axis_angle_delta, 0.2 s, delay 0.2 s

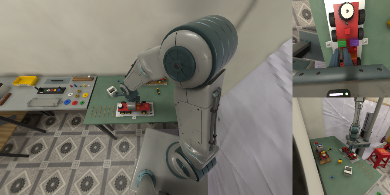R 268 347 72, 0 0 -100, 95 31 0, 12. Base. Camera -9 186 674, 52 14 -84, 28 -96 1

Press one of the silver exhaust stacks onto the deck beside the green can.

position: 0.0 0.0 0.4; rotation: 0.48 0.77 -0.42 0.1; gripper: 0.0
base: 0.0 0.0 0.0
